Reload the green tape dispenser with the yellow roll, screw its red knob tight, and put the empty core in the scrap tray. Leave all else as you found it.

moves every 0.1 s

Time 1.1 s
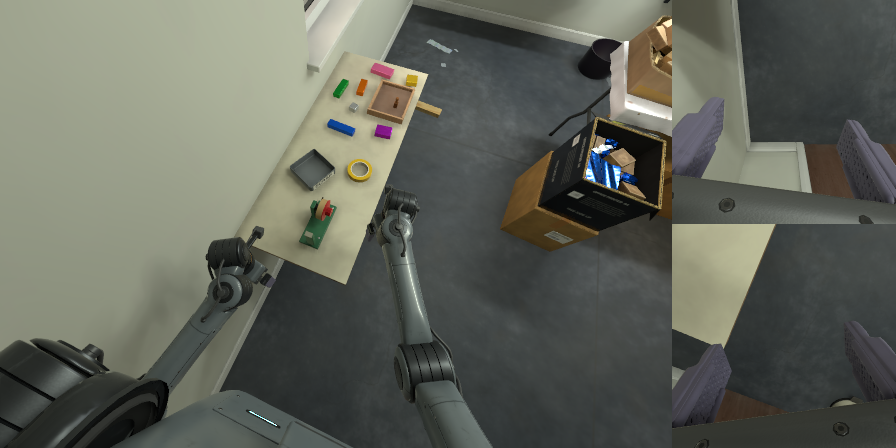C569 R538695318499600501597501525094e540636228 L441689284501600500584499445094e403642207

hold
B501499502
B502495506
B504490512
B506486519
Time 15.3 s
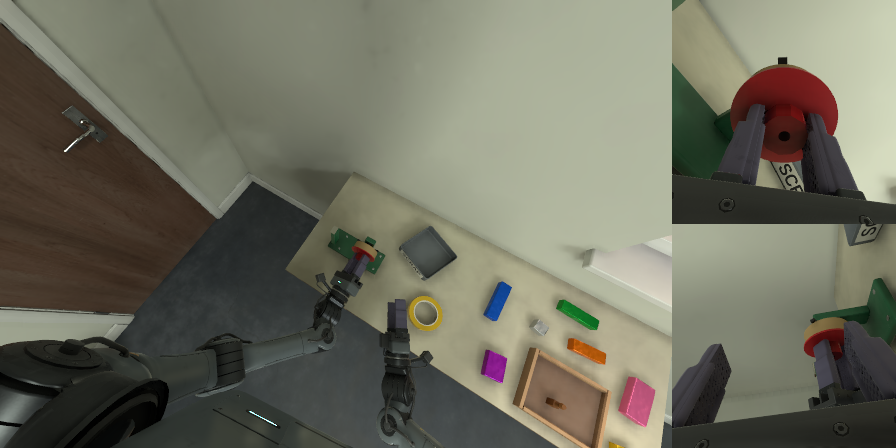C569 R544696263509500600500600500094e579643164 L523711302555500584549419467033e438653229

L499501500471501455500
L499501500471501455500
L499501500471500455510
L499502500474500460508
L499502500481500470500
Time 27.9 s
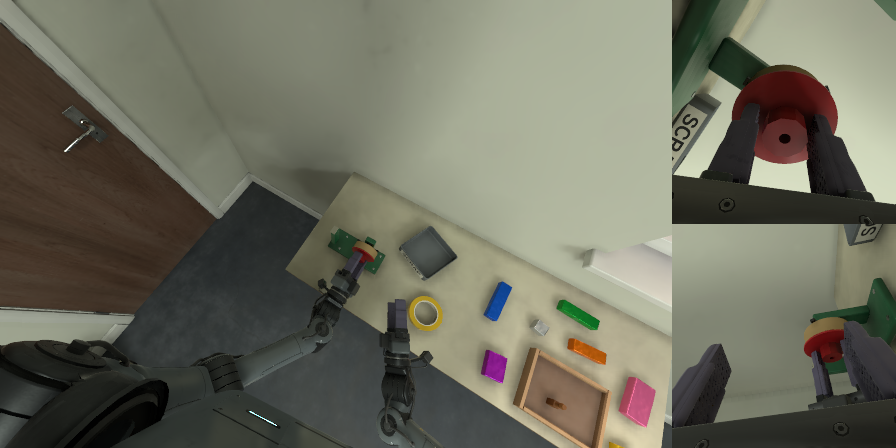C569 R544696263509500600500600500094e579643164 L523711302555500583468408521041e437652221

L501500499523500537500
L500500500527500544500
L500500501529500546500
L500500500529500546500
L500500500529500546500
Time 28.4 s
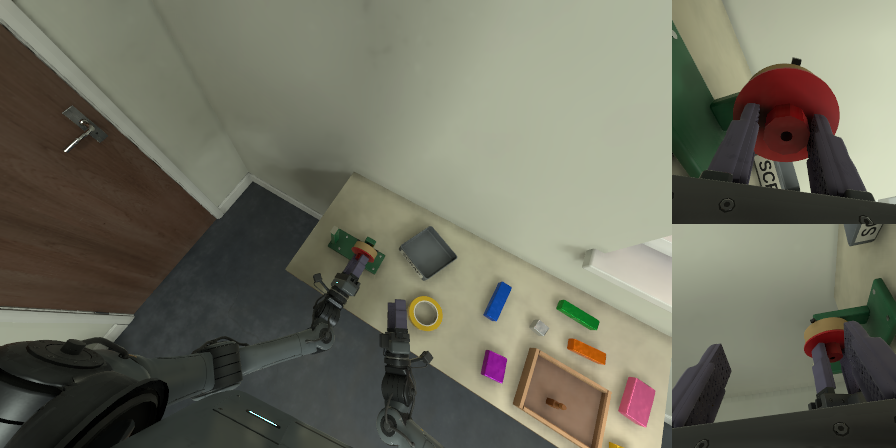C569 R544696263509500600500600500094e579643163 L523711302555500583547417469041e437653228

L500500500529500546500
L500500500529500546500
L500500500529500545500
L500500500529500546500
L500500500528500545480
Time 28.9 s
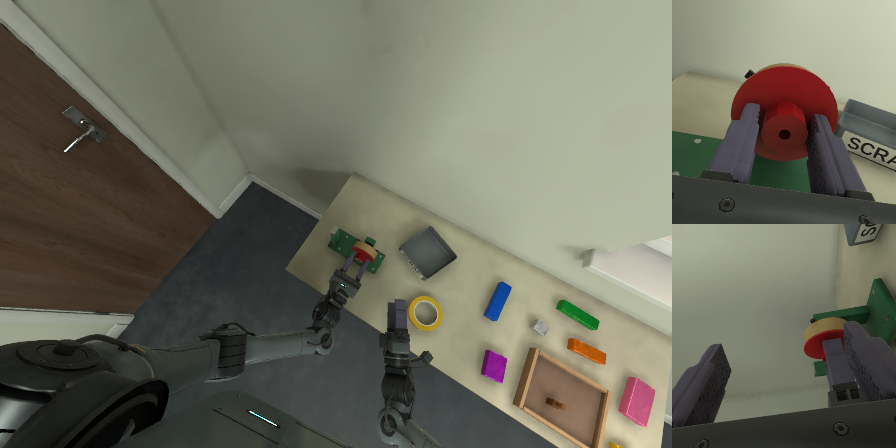C569 R544696263509500600500600500094e579643163 L523711302555500583583507445041e439653235

L500500500525500539500
L500500500521500532500
L501499500512500519500
L501500500
hold
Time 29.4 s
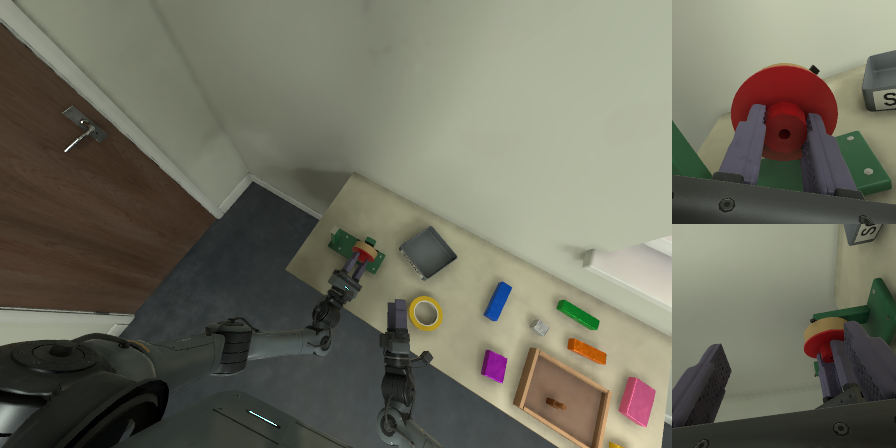C569 R544696263509500600500600500094e579643163 L522711302555500583572552453032e441652238

hold
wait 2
L501500500491500486500
L501500500482500472500
L501500500476500463500
L501500500473500457500
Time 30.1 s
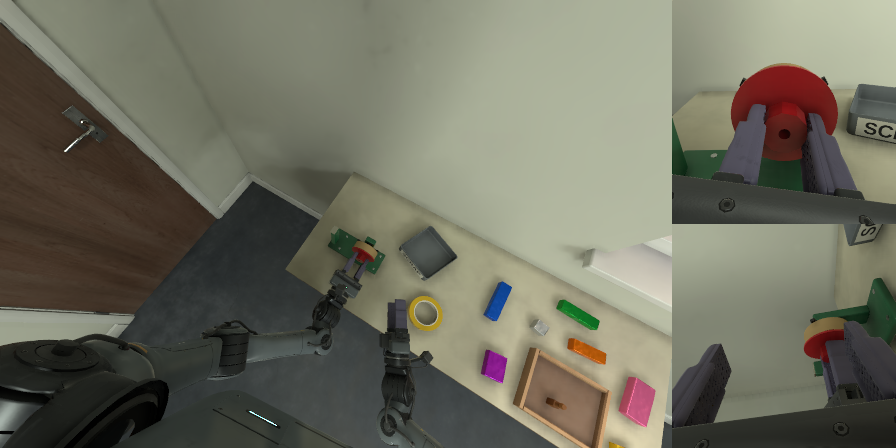C569 R544696263509500600500600500094e579643164 L523711302555500584583510445032e439653236

L500500500471500455500
L500500500471500454500
L500500500471500454500
L499500501471500454500
L499500501471500454500
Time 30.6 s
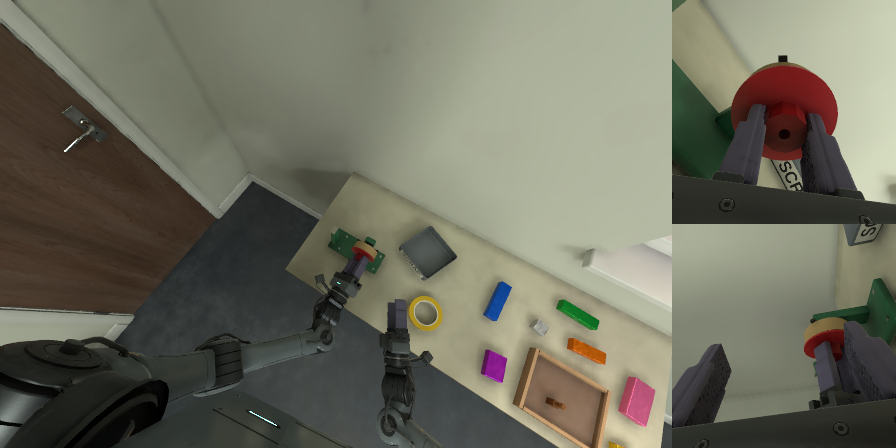C569 R544696263509500600500600500094e579643164 L523711301555500583549419467032e437653229

L499501501471500455500
L499501501471500454500
L499501501471500455510
L499502501475500461500
L499502501481500471500
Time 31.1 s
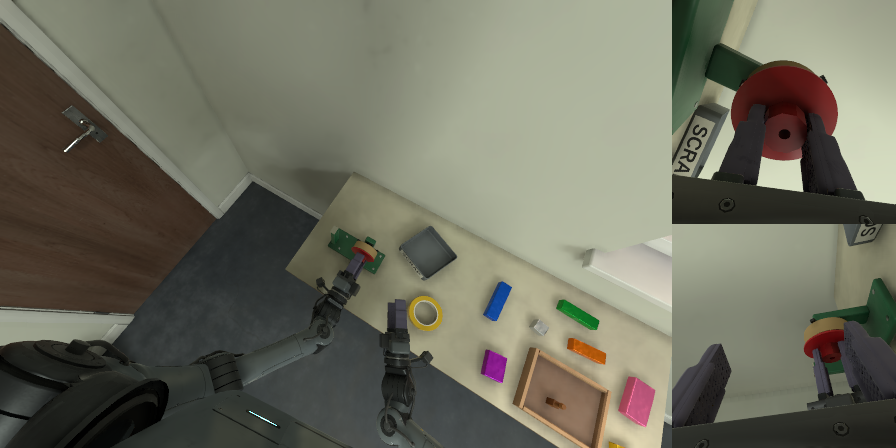C569 R544696263509500600500600500094e579643164 L523711301555499583470407519032e437652221

L499502501496500496500
L500500500513500520500
L500501500523500536500
L500501500527500544500
L500500500529500546500
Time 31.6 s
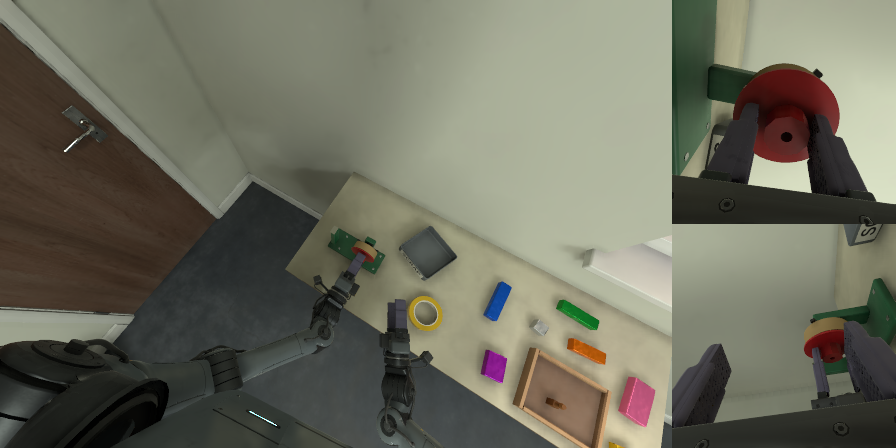C569 R544696263509500600500600500094e579643163 L523711302555500583506400496042e436653225

L500499500529500546500
L500500500529500546500
L500500500529500546500
L500500500529500546500
L500500500529500546500
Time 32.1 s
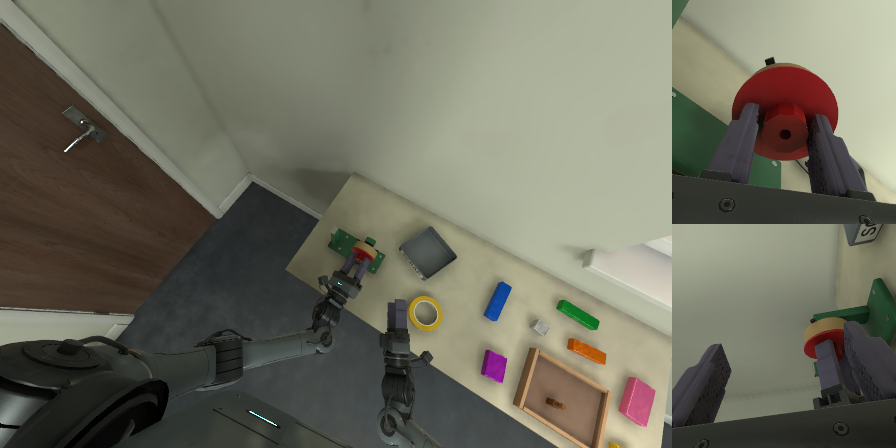C569 R544696263509500600500600500094e579643163 L523711301555500583575457450042e437653232

L500500500529500546500
L500500500528500544479
L500500500525500539500
L500500500519500530500
L501500500503500505500
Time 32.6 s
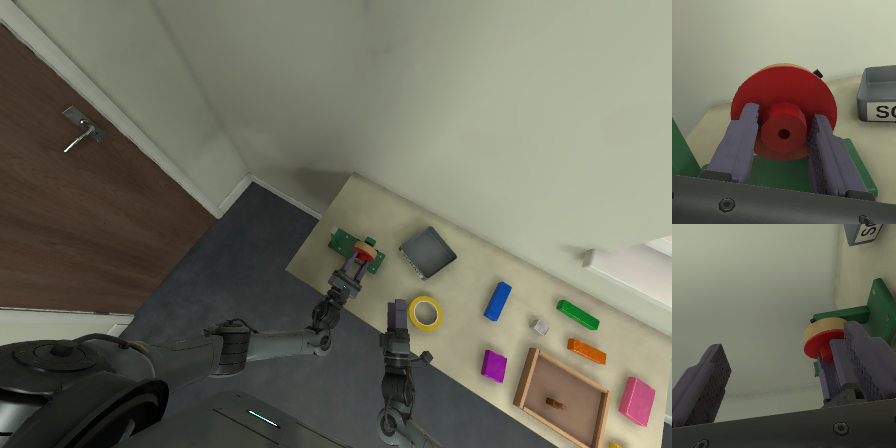C569 R544696263509500600500600500094e579643163 L522711301555500583575544451039e440652238

L500500500487500480500
L500500500477500464500
L500500500472500456500
L500500500471500454500
L500500500471500454500
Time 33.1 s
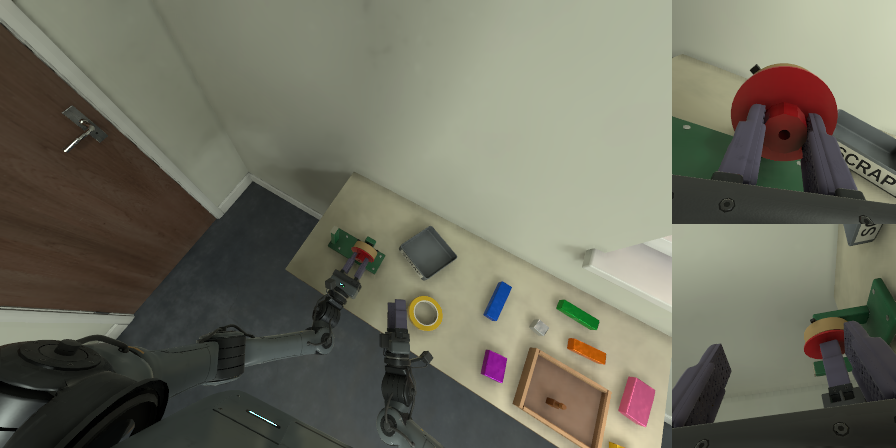C569 R544696263509500600500600500094e579643164 L523711301555500583580470448032e438653233

L500500500471500454500
L499500500471500454500
L499501500471500454500
L499501500471500454500
L499501500471500454500
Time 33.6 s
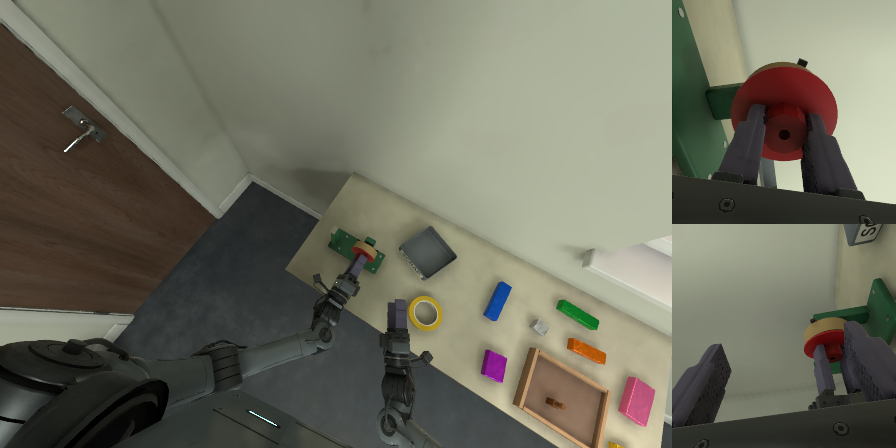C569 R544696263509500600500600500094e579643164 L523711301555500583517402488032e437653225

L499501500471500455510
L499502501474500461509
L499502501481500471500
L499502501497500495500
L501500500513500521500
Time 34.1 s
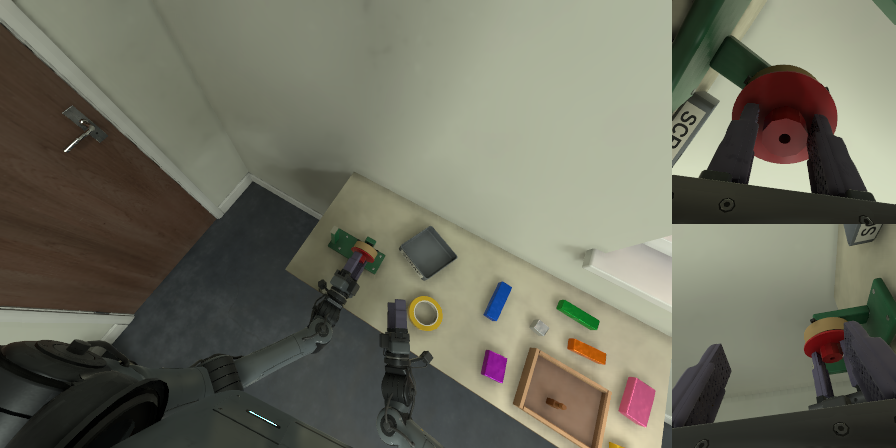C569 R544696263509500600500600500094e579643164 L522711302555500584463410524041e437652220

L501500499522500537500
L500500500527500544500
L499500500529500546500
L500500500529500546500
L500500500529500546500
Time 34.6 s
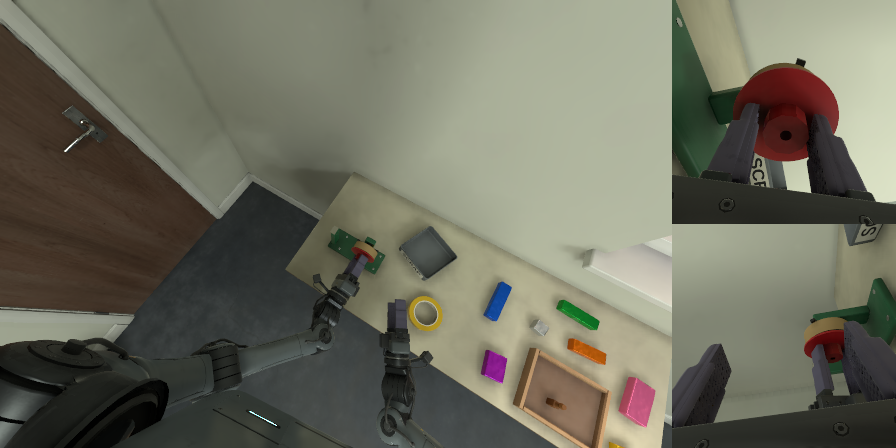C569 R544696263509500600500600500094e579643163 L522711301555500583540412474041e436653228

L500500500529500546500
L500500500529500545500
L500500500529500546500
L500500501529500546500
L500500501528500545480
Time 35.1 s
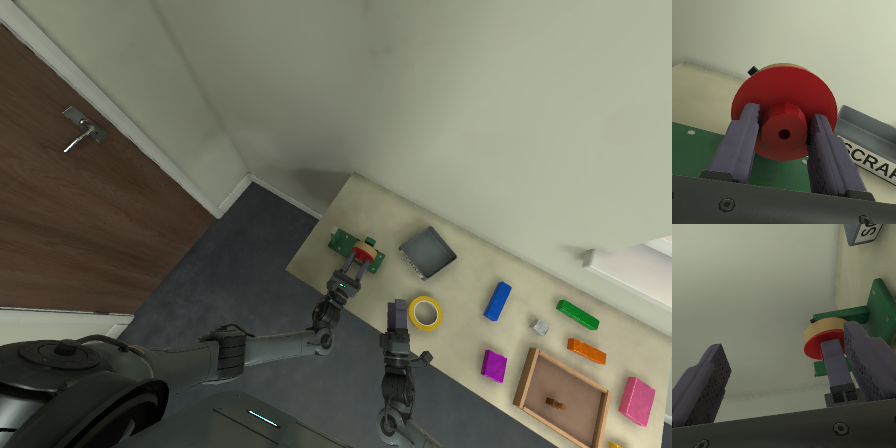C569 R544696263509500600500600500094e579643163 L522711301555500583583497445041e439653235

L500500500525500540500
L500500499519500530500
L500500500503500505500
L501500500487500479500
L501500500477500463500
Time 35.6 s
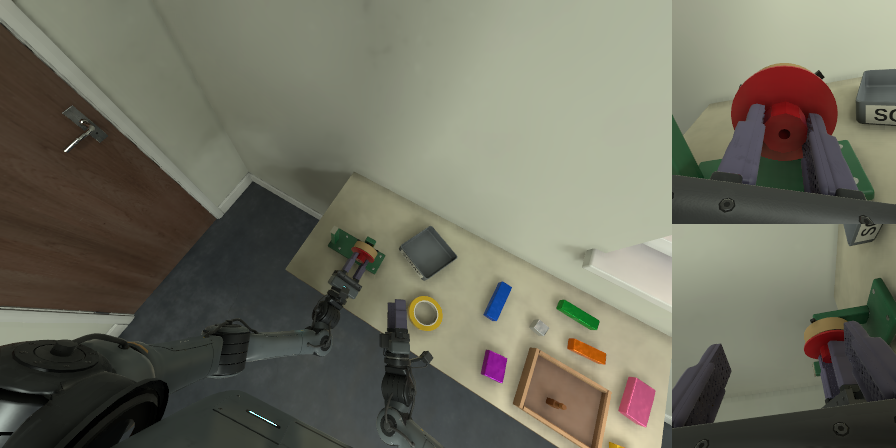C569 R544696263509500600500600500094e579643164 L522711301555500584580529448033e440652237

L500500500472500456500
L500500500471500454500
L500500500471500454500
L500500500471500454500
L499500500471500454500
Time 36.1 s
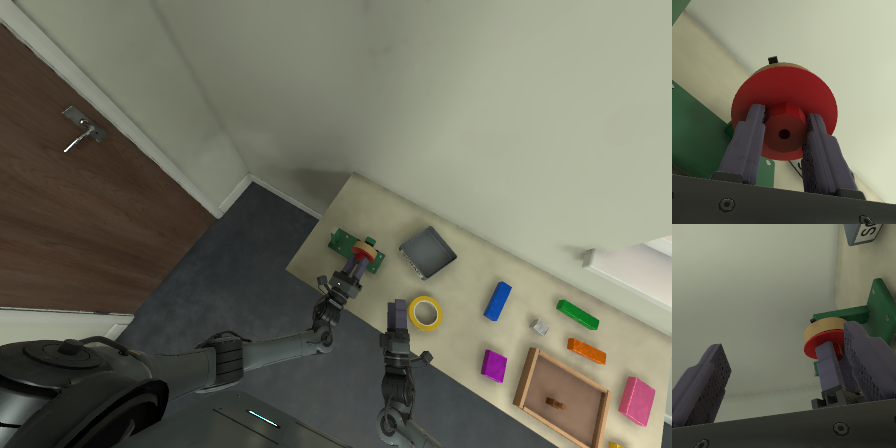C569 R544696263509500600500600500094e579643164 L523711301555500584562433459033e437653230

L499500500471500455500
L498501500471500455500
L498501499471500454500
L498501499472500455500
L498501498474500460500
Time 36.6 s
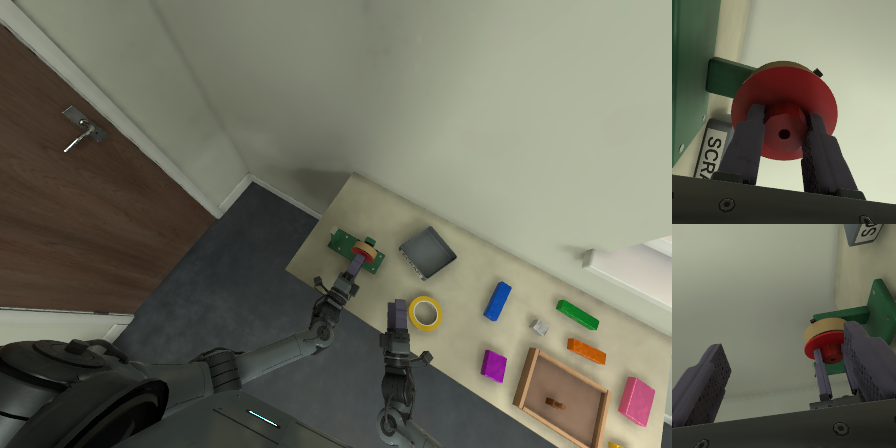C569 R544696263509500600500600500094e579643164 L522711301555499583483402510033e436653222

L497502498479500469500
L498502499488500483500
L498502500496500495500
hold
hold
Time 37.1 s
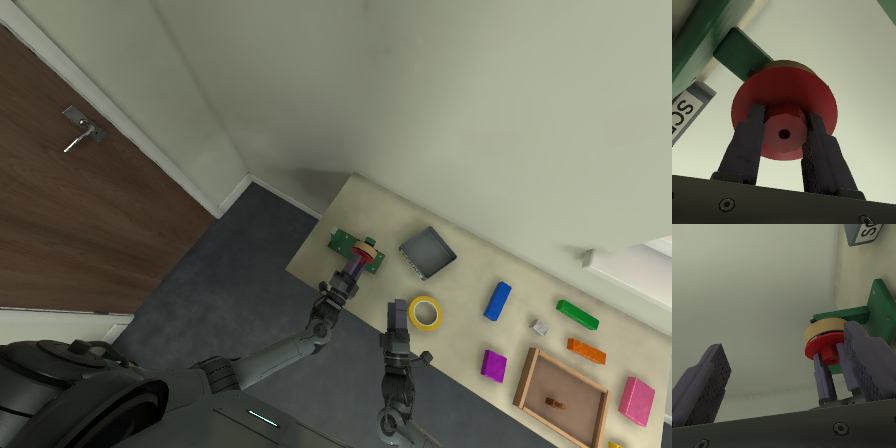C569 R544696263509500600500600500094e579643163 L522711301556499583455416529033e436652219

L497502497
R499501501 L495502493
R495504506 L491502489
R490507513 L486501487e485500493
R482512525 L476497494
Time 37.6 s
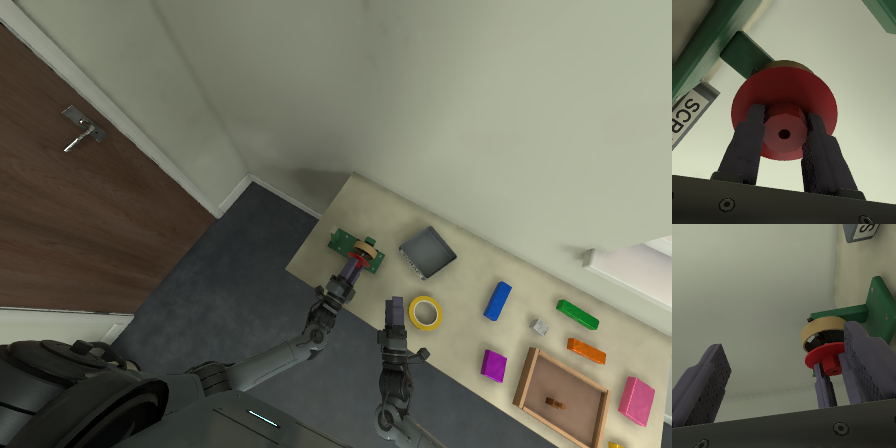C569 R542698266509500600500600500094e577645166 L518711297555500583456415530033e432652216

R477517534 L465495503
R474519537 L459495513
R474519537 L460496519
R476518536 L463497521
R478517533 L466497520
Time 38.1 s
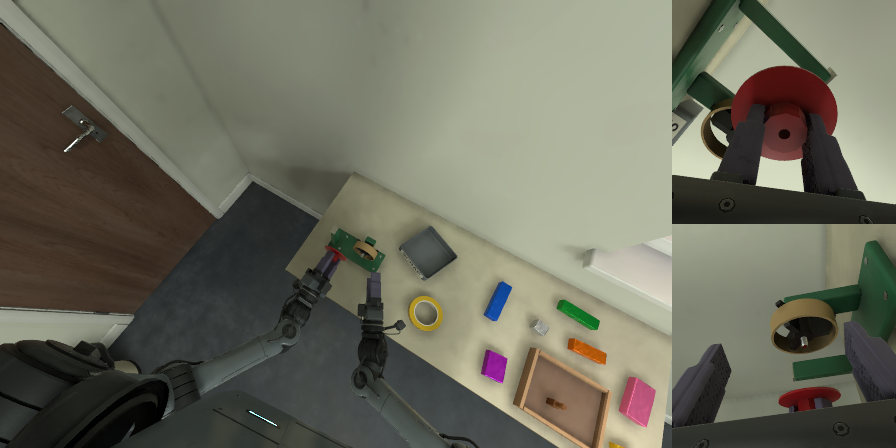C569 R529707286509499600500600501094e557652181 L498709304555500583456415530033e414651218

R482514524 L474497515
R489508515 L484499509
R497504506 L494500504
R500502501
hold
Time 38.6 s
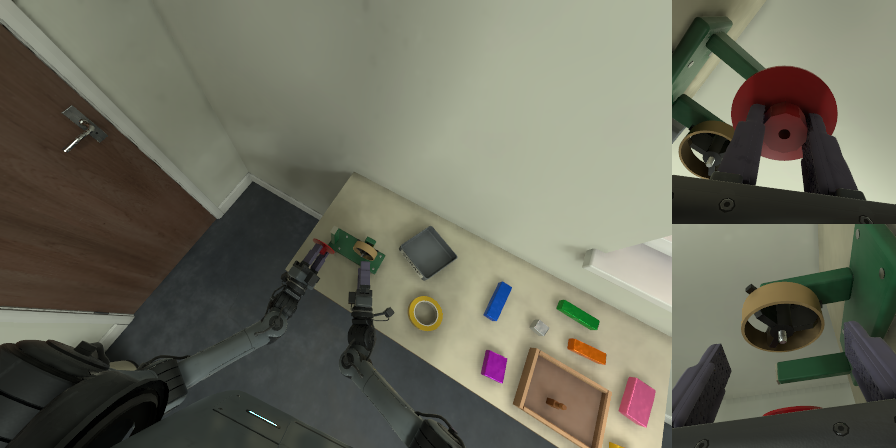C569 R524712294509500600500600500094e546653189 L490708309555500583456415530033e409650219

hold
R500500504
R501500510
R501499517
R501498522
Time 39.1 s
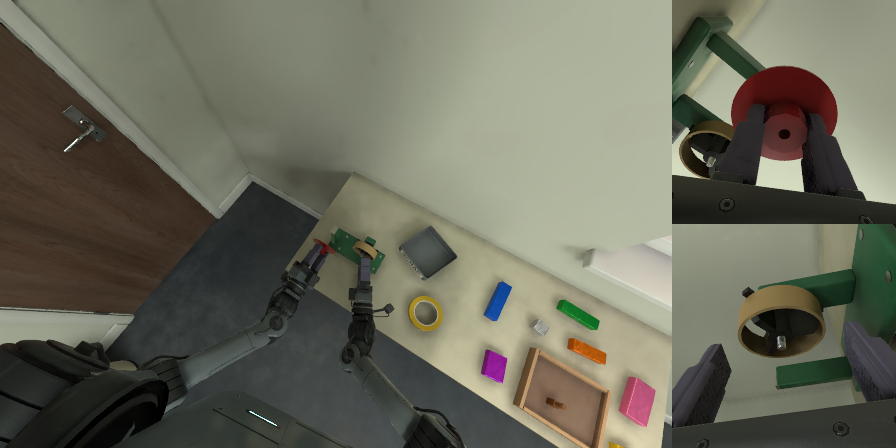C569 R524712298509500600500600500094e545652192 L490708309555500583456415529033e409650219

R500499522
R501500520
R501500514
R500500508
R500500503
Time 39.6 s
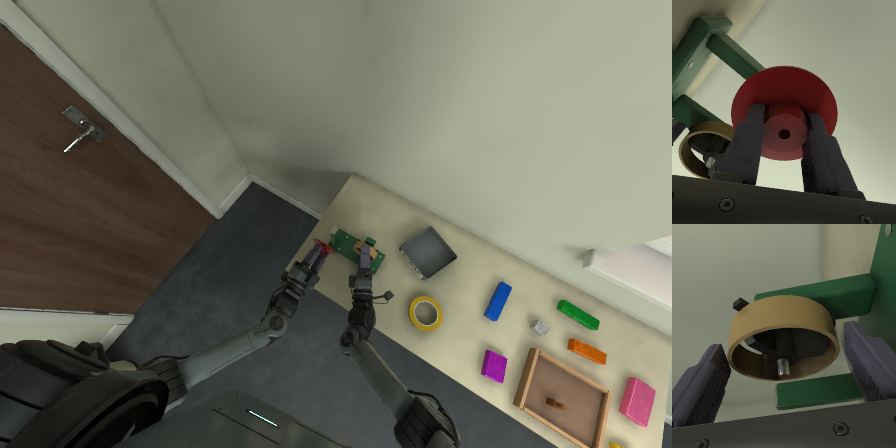C569 R525711307509500600500600500094e541651199 L490708309555500583456415529033e409650219

hold
R500500500500500500482
hold
hold
hold
hold
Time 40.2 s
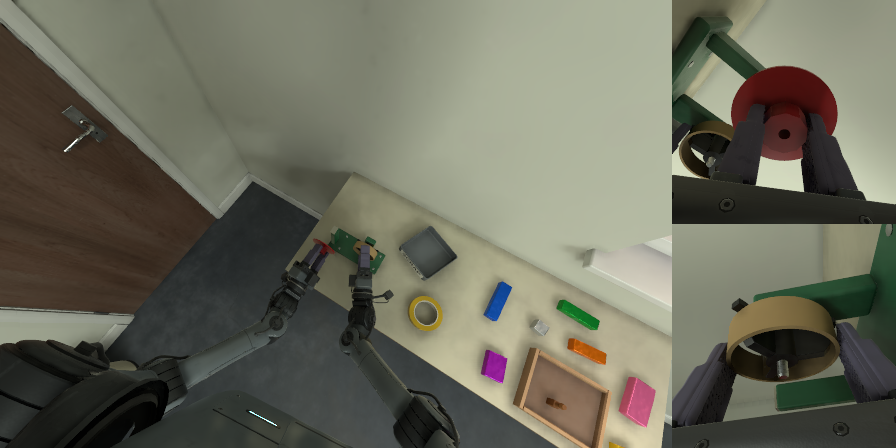C569 R525711307509500600500600500081e541651199 L490708309555500583456415529033e409650219

hold
hold
hold
R498501496499500500493
R495501492499500500504
R492500484
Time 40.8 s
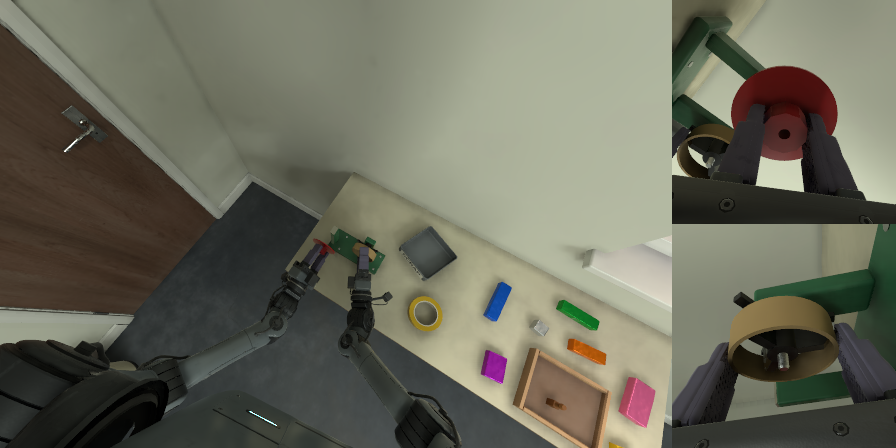C569 R523711305509500600500600500080e542651198 L490708309555500583456415529033e409650219

R490498477499500502500e509503485 L499500499
R497492470496503507500e525503476
R505486466493506512500e537502466
R512484469491507514500
R515485475491507514500
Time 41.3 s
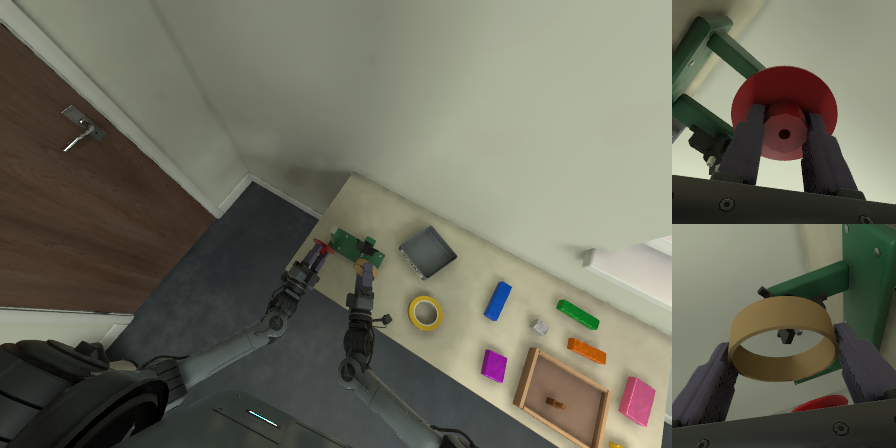C569 R525705289516515598481597488080e556652183 L490708308555500583456415530033e409650220

R519486481492507514500
R523488485492507514500
R527491489491507514500
R530493494491507514500
R531496499492507514500
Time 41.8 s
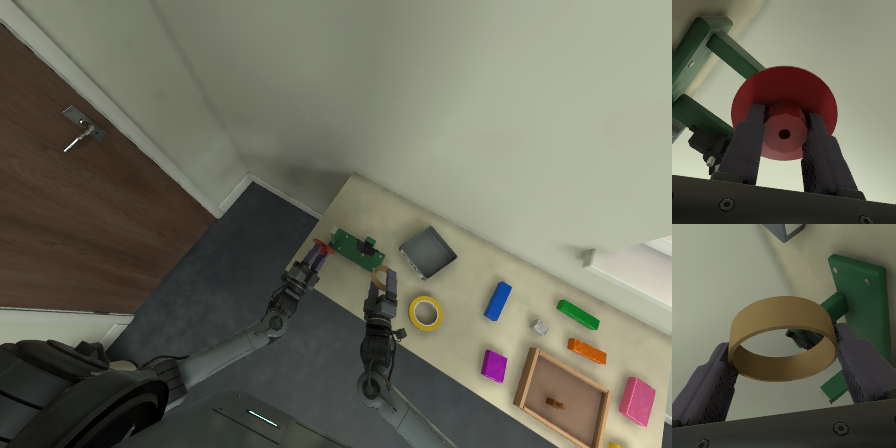C569 R539700282522536591453585478080e570648170 L490708309555500583456415530033e409650219

R531499503491507514500
R531501507491507514500
R530503510491507514500e523490504
R529505513491507514500
R528506515491506514500
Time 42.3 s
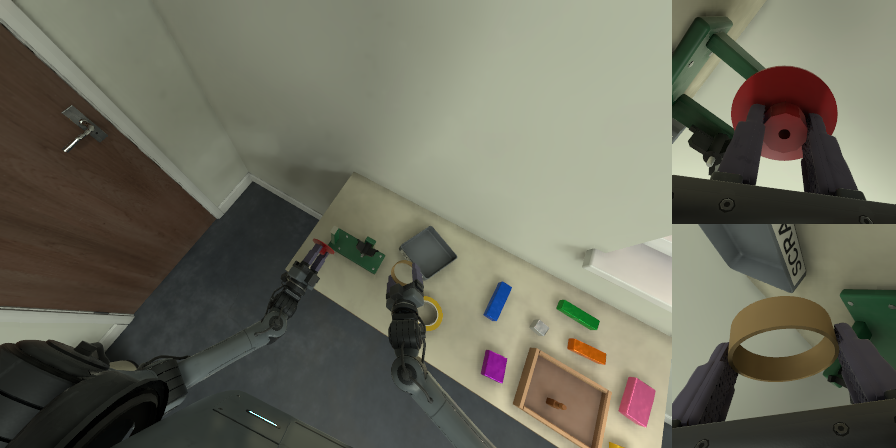C569 R555702287521556580429565473080e582643170 L490708309555500583456415529033e409650219

R527508516490506514500
R526509517490507514500
R525509518491507514500
R524510518491507515500
R523511519490507515500
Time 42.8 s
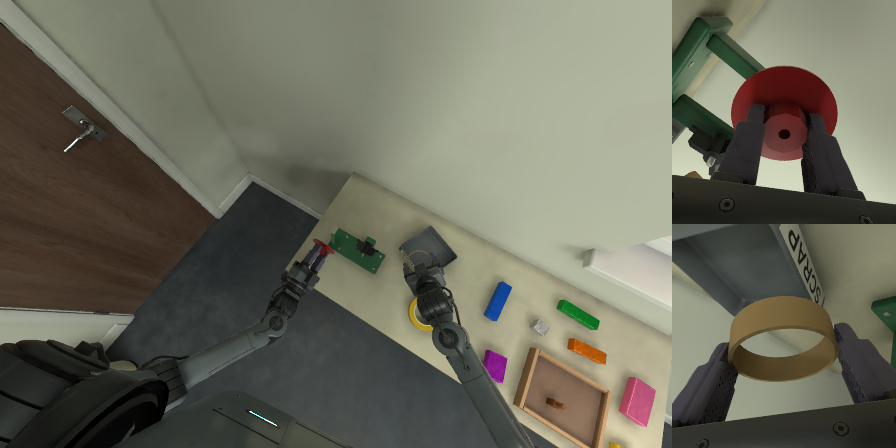C569 R570707296513574566411538476080e587641175 L490708309555500583456415529033e409650219

R522512520490507514500
R521513520490506514500
R519514519491506514500
R518514519491506514500
R515514517491506513500
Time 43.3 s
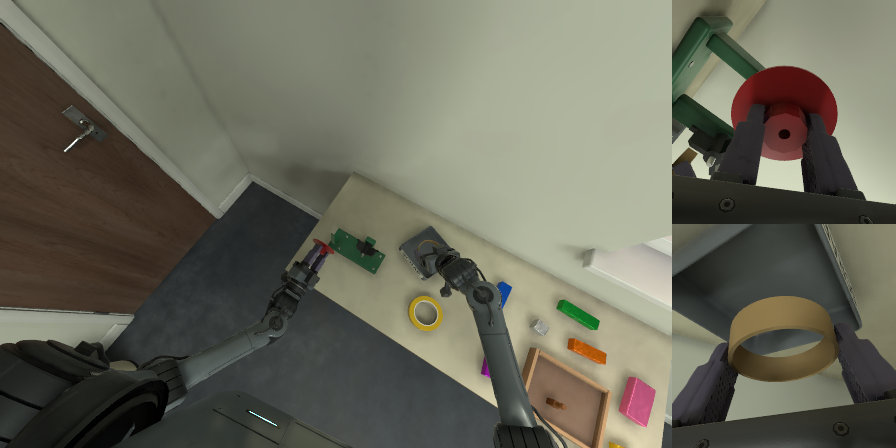C569 R582715307499585552402509483080e582643192 L490708309555500583456415529033e409650219

R511511513493505510500
R506507508496503506500
R503503503
R501501500
R500501500500500500500
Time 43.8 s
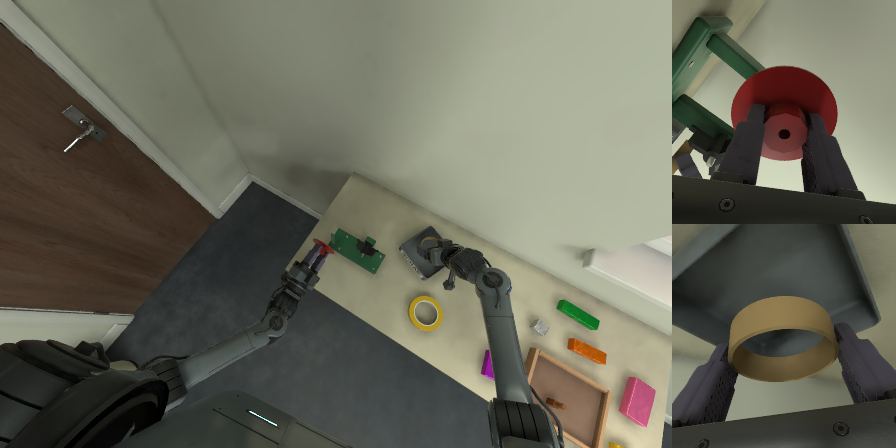C569 R584717310494588548401500487080e581642201 L490708309555500583456415529033e409650219

R500500500
hold
R500501500
R500505503
R500510506
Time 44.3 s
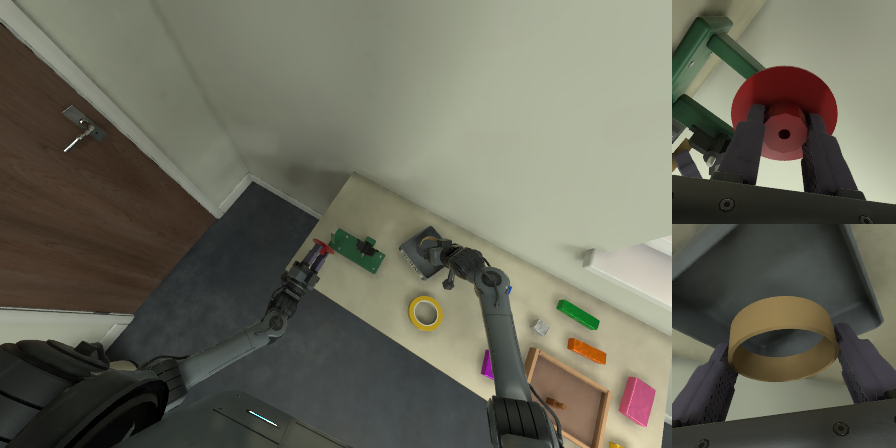C569 R584719311494588548401500487080e581642202 L490708309555500583456415529033e409650219

R500517505
R500522502
R500522500
R500519500
R500513500
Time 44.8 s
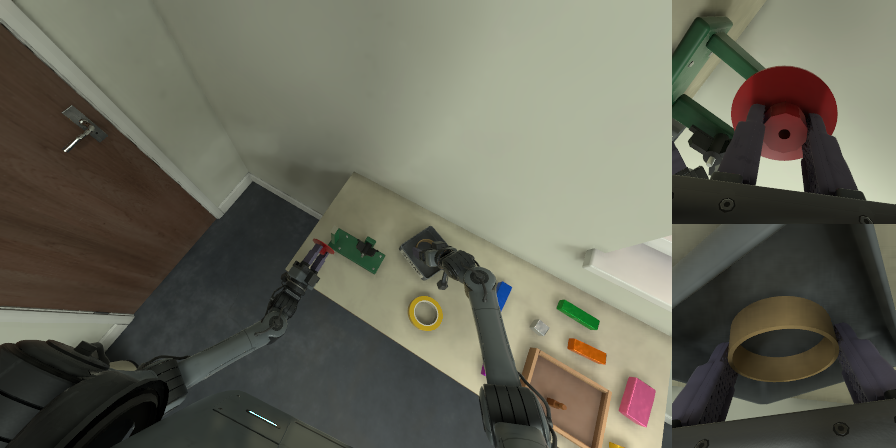C569 R584730312494588548401500487080e578641207 L490708309555500583456415529033e409650219

R500507500500500500510
R500503500500500500508
R500501500
hold
hold
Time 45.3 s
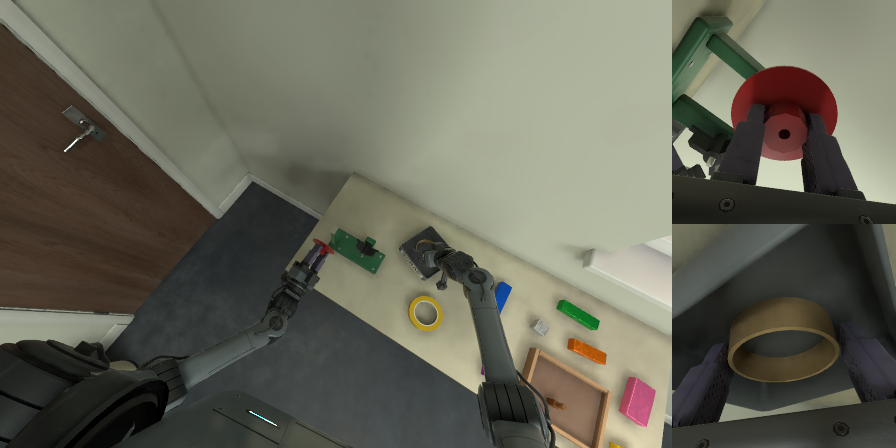C569 R584731312494588548401500487088e578641208 L490708309555500583456415529033e409650219

hold
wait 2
R500493500
R500485499
R501475496
R501469490499501500460
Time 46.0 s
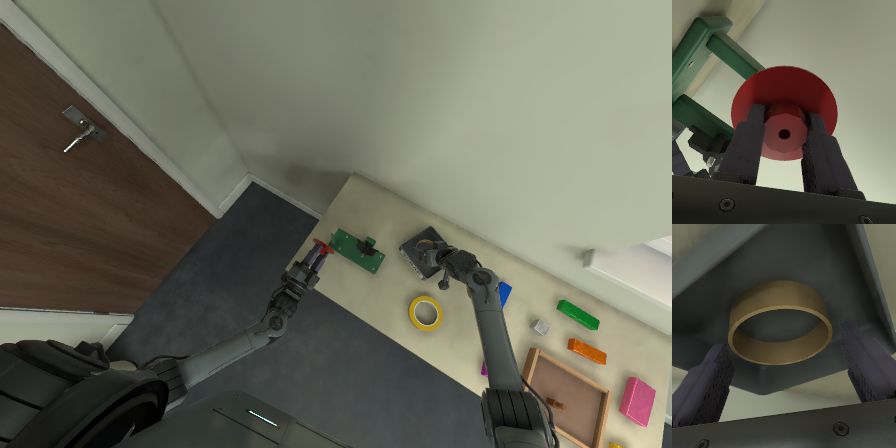C569 R584725311494588548401500487088e579642204 L490708309555500583456415529033e409650219

R502473474498501500460
R503481459498501500460
R504490451498501500500
R504496449498502500465
R503499449498502500500
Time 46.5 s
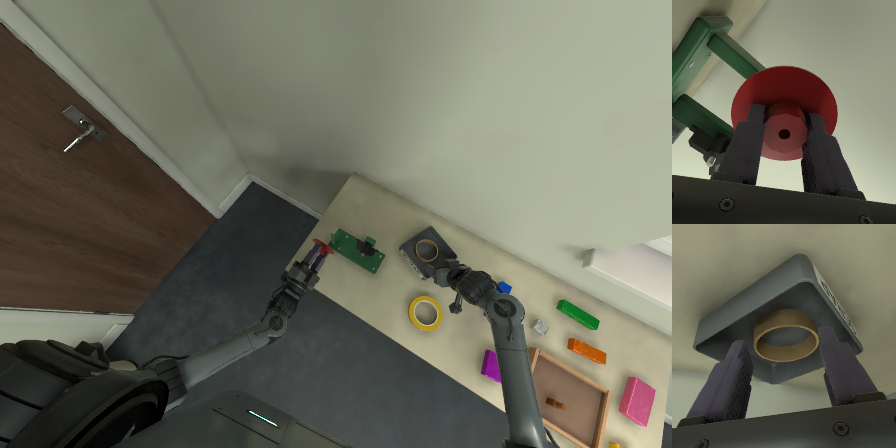C569 R585715290496589545400500490048e583643182 L490708309555500583456415530033e409650219

R503500449498502500500
R504502449498502500500
R504504449498501500500
R503506452498501500500
R503508456498502500500
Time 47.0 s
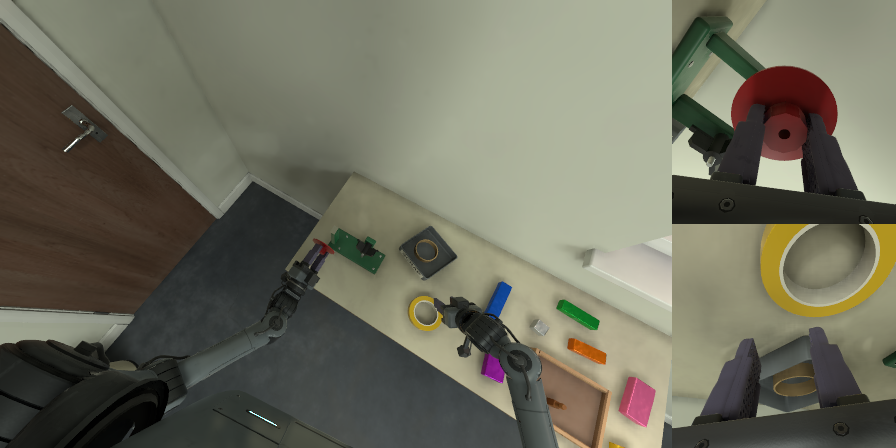C569 R587716261497591542400500493042e586638157 L490708309555500583456415530033e409650219

R502508468
R502507480499501500500
R501504492
hold
R500500500
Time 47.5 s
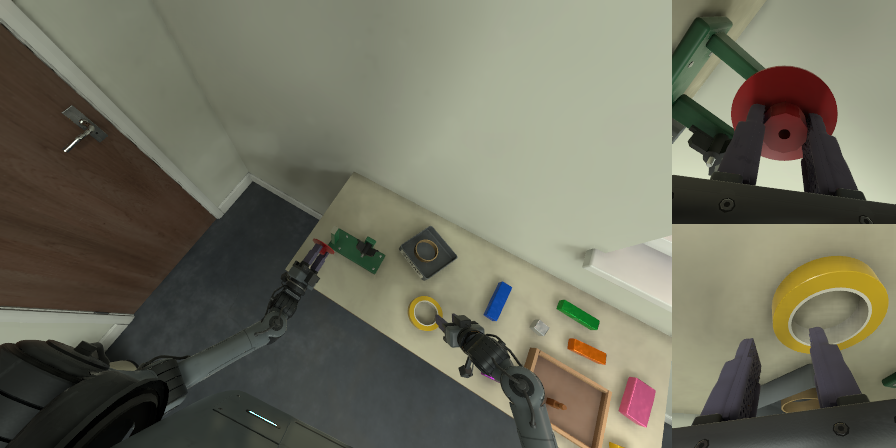C569 R587719251498592540400500495042e586635149 L490708309555500583456415529033e409650219

hold
R500501500
R500505503
R500511506
R499518510
R498523511
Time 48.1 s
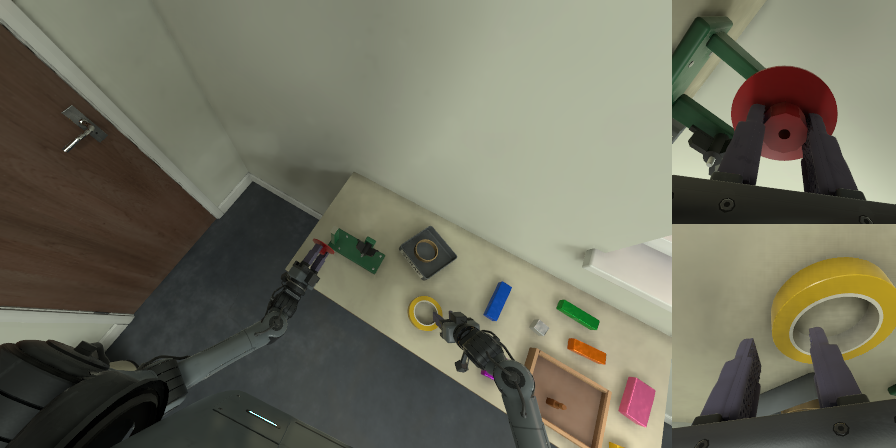C569 R587725254498592540400500495042e584637152 L490708309555500583456415529033e409650219

R499521511
R499518508
R500513505
R500507503
R500503501
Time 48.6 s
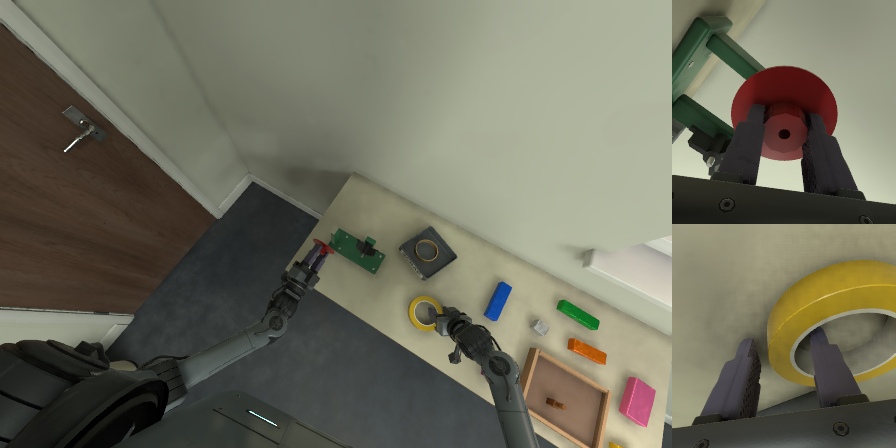C569 R587733258498592540400500495042e582641158 L490708309555500583456415529033e409650219

hold
hold
R500500500500500500467
R500500500
hold
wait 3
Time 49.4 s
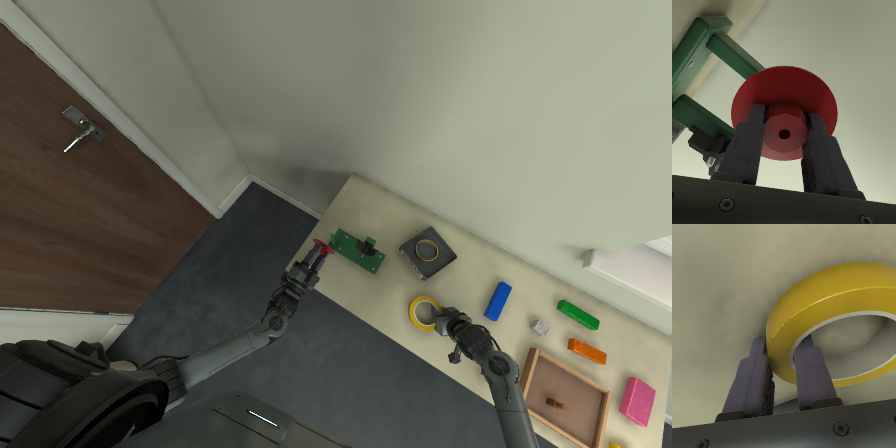C569 R587733258498592540400500495021e582641158 L490708309555500583456415529033e409650219

hold
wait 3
R500495500
R499488501500499499500
R493478504503497494500
R486471508507494489500
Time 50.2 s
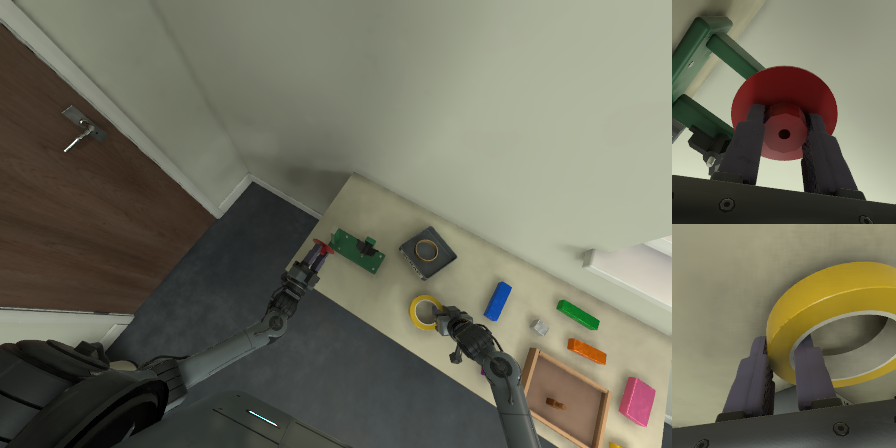C569 R586727259501591542400504493021e583639156 L490708309555500583456415529033e409650219

R481471509508493487500
R480473510508493487500
R479475511509493486500
R478478511509493486500
R477480511509493486500
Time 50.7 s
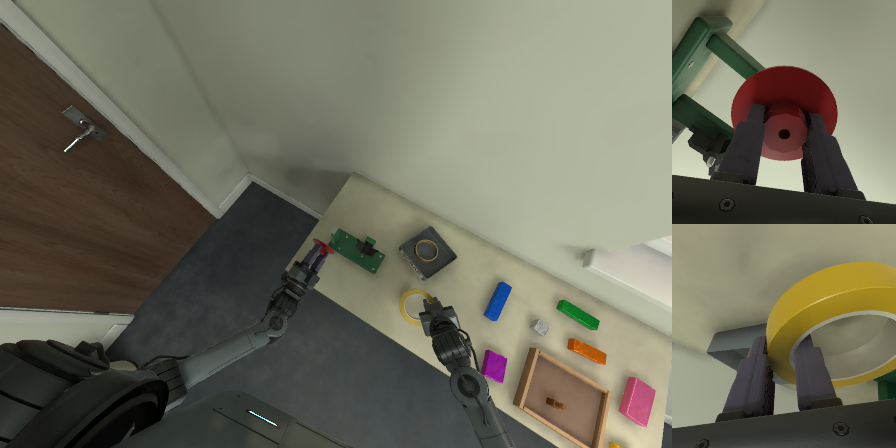C569 R574713264517581556407532482021e583637151 L490708309555500583456415529033e409650219

R477480512509493486500
R476481512509493486500
R476483512509493486500
R475483512509493486500
R474485512508493485500
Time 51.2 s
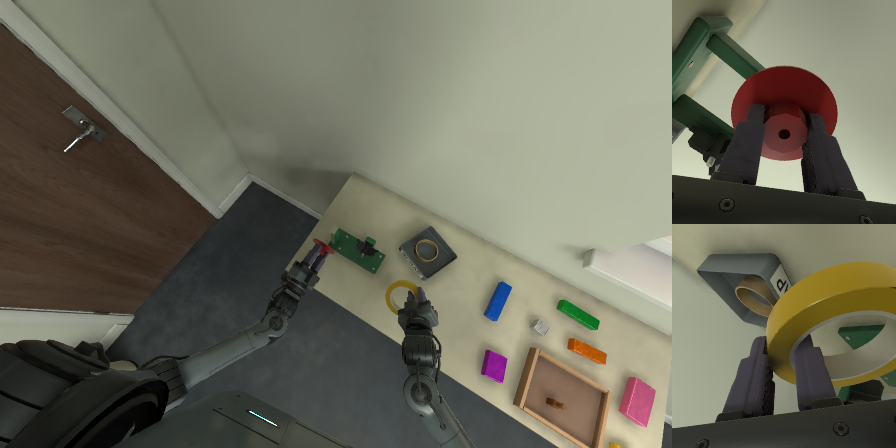C569 R561703271527565571422558477021e577642155 L490708309555500583456415529033e409650219

R474487512508493485500
R474488513509493486500
R473489512509493486500
R472490512508492486500
R472492513508492486500
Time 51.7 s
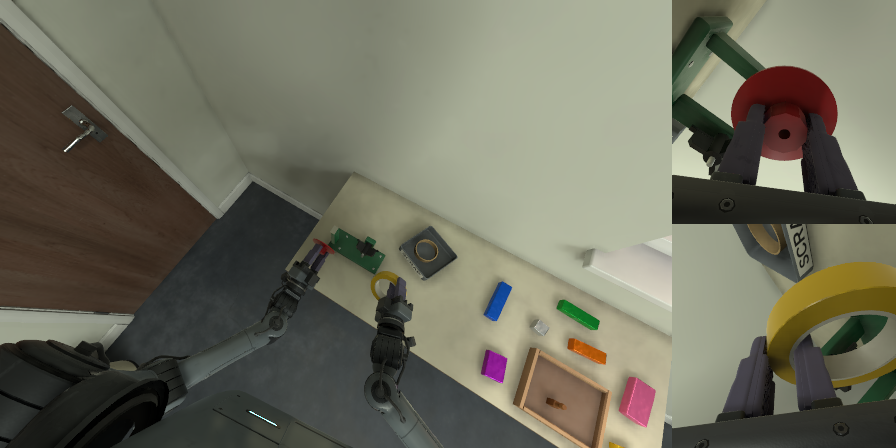C569 R546696278532544584445581478021e566648161 L490708309555500583456415529033e409650219

R473495514509493486500
R473497514509493487500e485507518
R472498514508492487500
R473500514508492486500
R474502515508493486500
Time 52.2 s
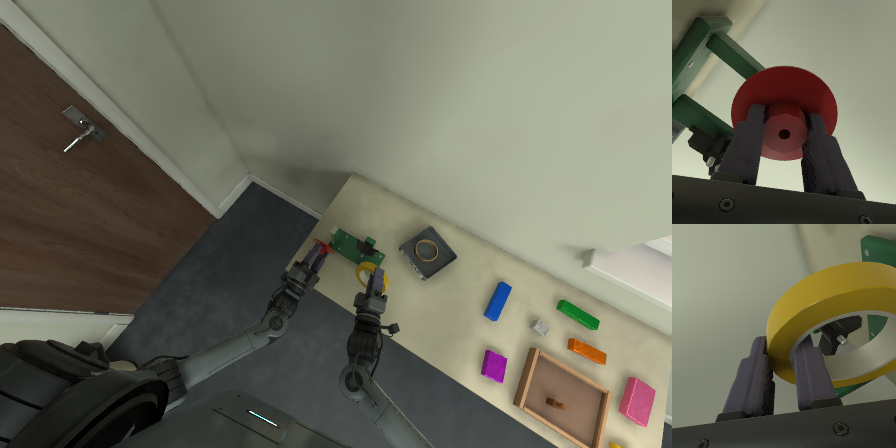C569 R531695287528522594472595486021e557652171 L490708309555500583456415529033e409650219

R475504516508493487500
R478506518508492487500
R483509522508493487500
R488510525507494488500
R494506519504496493500
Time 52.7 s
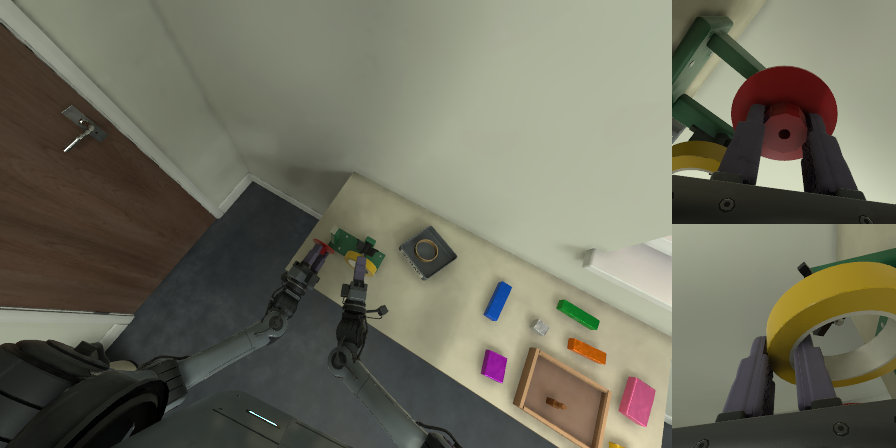C569 R520699298518501598498600499021e546653185 L490708309555500583456415529033e409650219

R501502510
hold
R502500500
hold
hold
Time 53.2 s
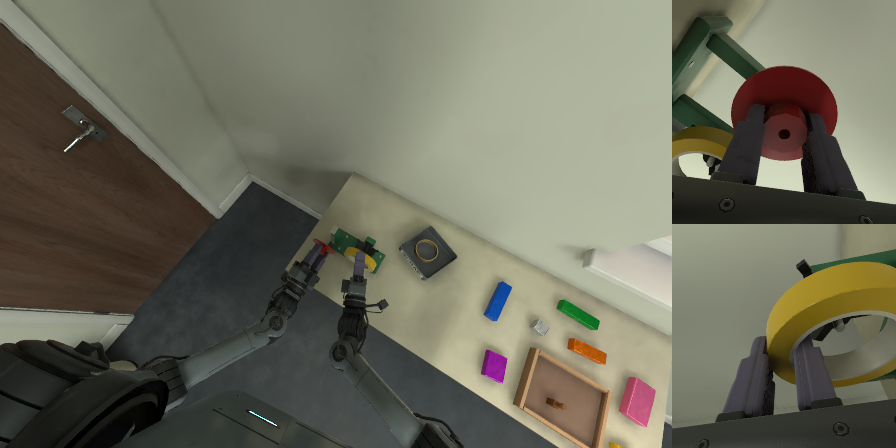C569 R520699300517500599500600500021e546653187 L490708309555500583456415529033e409650219

hold
R501500502
R502500505
R503500506
R503500505
R503500503
